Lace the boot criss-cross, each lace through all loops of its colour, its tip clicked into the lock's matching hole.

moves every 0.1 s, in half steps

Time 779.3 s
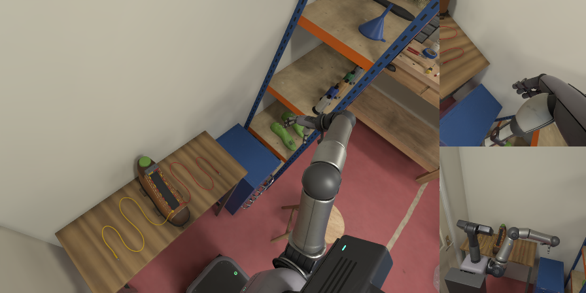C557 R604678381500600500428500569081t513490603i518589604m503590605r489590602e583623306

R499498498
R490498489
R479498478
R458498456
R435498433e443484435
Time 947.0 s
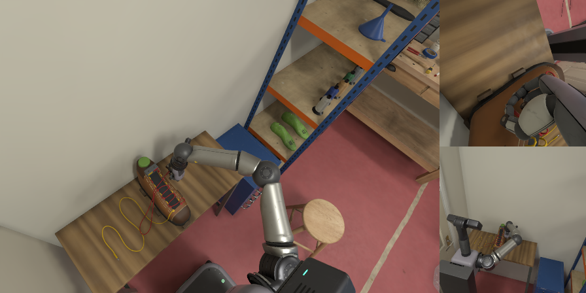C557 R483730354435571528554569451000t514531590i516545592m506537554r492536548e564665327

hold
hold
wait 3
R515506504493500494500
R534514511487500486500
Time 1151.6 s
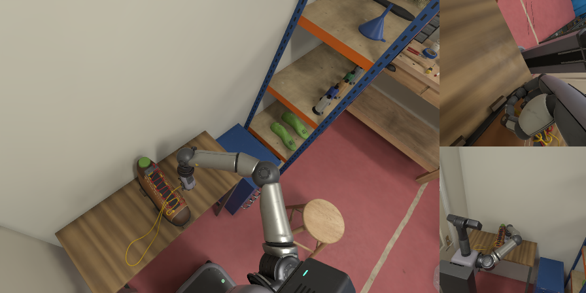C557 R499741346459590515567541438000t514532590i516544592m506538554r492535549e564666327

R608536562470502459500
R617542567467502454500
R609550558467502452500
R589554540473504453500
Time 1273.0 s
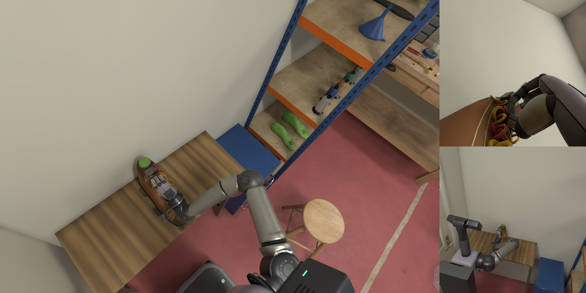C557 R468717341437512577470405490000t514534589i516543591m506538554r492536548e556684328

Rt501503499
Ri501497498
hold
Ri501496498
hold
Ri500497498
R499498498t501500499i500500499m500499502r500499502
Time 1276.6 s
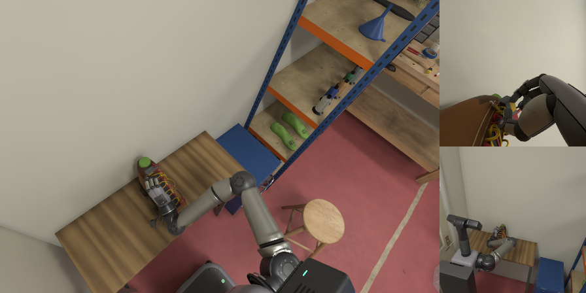C557 R467716337469528591456411513005t514527591i515552592m505536562r492534555e549684326

R467512491478566467500e412522456
R477514500482550474500e435522464
R487512511488530484500
R495512517494516492500
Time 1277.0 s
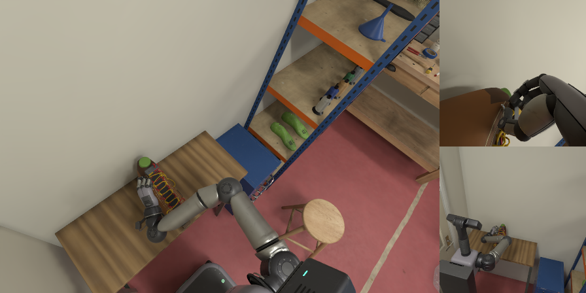C557 R464719338498539592451419533005t514527591i515552592m505536562r492534555e538687320

R498506516
hold
hold
hold
hold
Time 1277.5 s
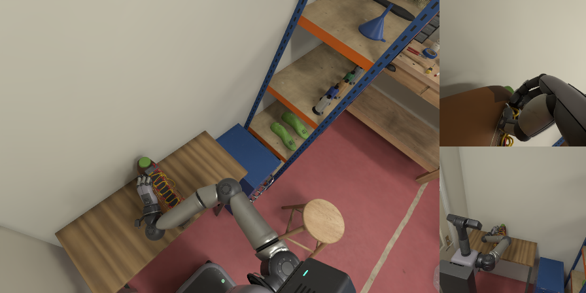C557 R464720340500540592451420534005t514527591i515552592m505536562r492534555e538687319

Rt500504500i500495500
hold
Ri500495500
Rt500503499i501494499
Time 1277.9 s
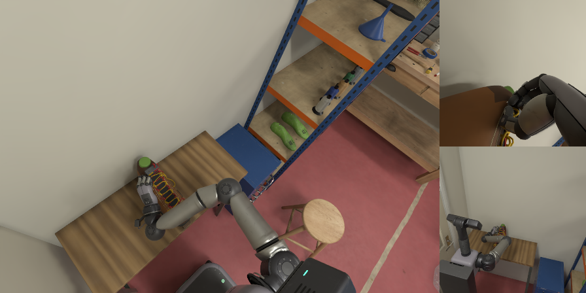C557 R464720340500539592451420534000t514530591i515547592m505536562r492534555e538687320

Rt500503499
Rt500504500
Rt500501499
Rt501503497i501496497m500500498r500500498
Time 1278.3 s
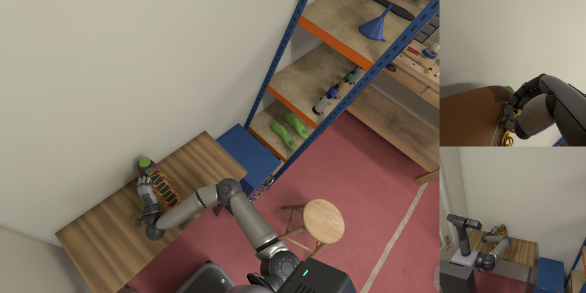C557 R464720340500539592451420534000t514531591i516545592m505536562r492534555e538687320

Rm500500497
Rt501504498i501495497r500500497
Rm500500497
Rr500500498
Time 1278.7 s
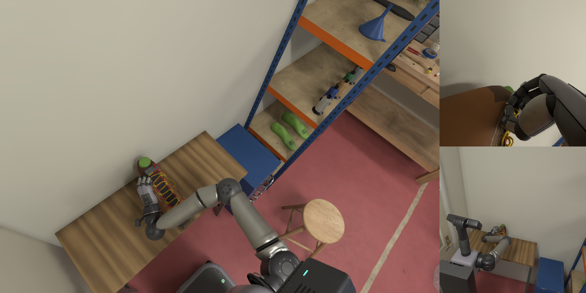C557 R464720340500539592451420534000t514531590i516544592m505537558r492534552e538687320

Rm500500497r500500498
hold
Rt501505498m500500497r500500498
R499498498497496503500
R495500495489490510500
R489502493481482518500m500501499r500501499
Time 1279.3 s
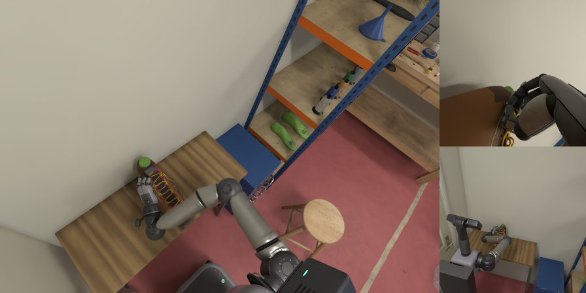C557 R463720339498541591452420535000t514531590i516544592m505537555r492534549e538687320

R482504489471474523500
R476504487470470525500
R469506485476474520500
R465506484484478514500
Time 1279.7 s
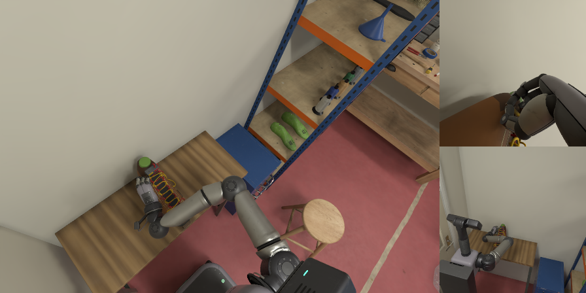C557 R460721338480552583456419540000t514532590i516544592m505538554r492535549e542687322

R465506484489484510500
R471504486494488507500
hold
hold
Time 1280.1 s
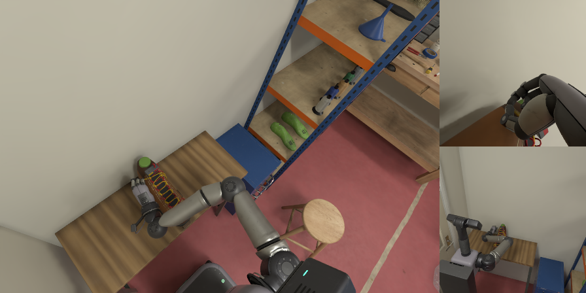C557 R455722336472555579457419541000t514532590i516544592m505538554r492535549e541688322

hold
hold
hold
hold
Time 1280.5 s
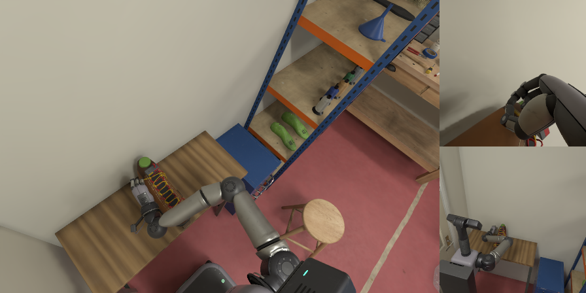C557 R454722336471555579457419540000t514532590i516544592m505538554r492535549e541688321

hold
hold
R497508481493500494500
R494518461485500486500
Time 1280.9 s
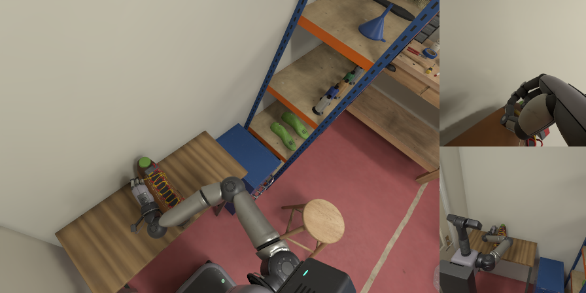C557 R454722336472555578457420541000t514532590i516543591m505538554r492535549e541688321

R487536426472500474500e472512482
R482552398460498462500e458518472
R476564373450498454500e444524460
R475572361446498448500e435526449
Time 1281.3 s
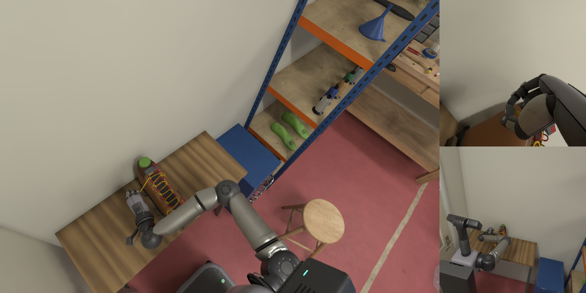C557 R452730323482572567445436553000t514532590i516543591m505538554r492535549e536690318

R474574356444498446500e431532440
R475578355442498445500e431536432
R476578357442496447500e435540427
R483578369443496451500
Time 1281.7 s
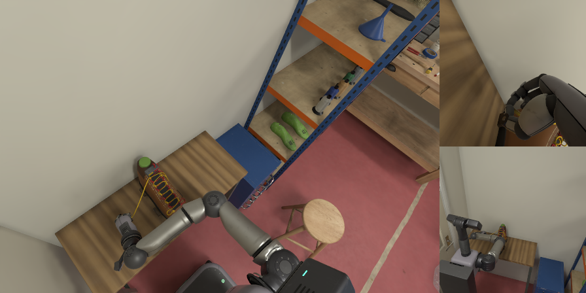C557 R449742301505590543431472567000t514532590i516544591m505538554r492535549e525695308

R506572415446496471500
R533564470451496491500
R553552520456498511500
R563542550463498521500
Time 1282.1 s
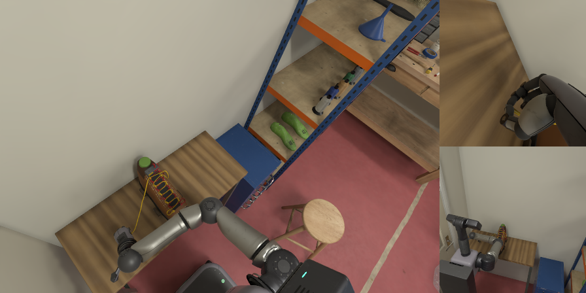C557 R452753291514597518428498569000t515532590i516543591m505538554r492535549e527701308

R564536561469500525500e616532579
R559534557473500524500e613530565
R544534543481500518500
R526532526489500511500
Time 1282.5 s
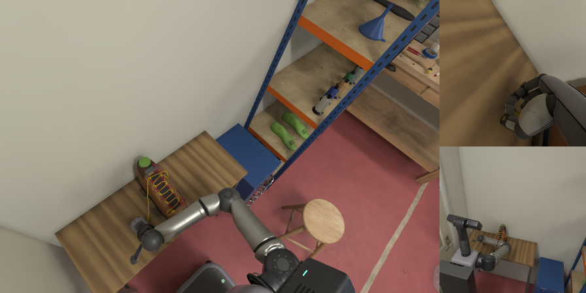C557 R460759299502600502428500569000t515532590i516543591m505538554r492535549e543706318

R512522509
hold
hold
hold
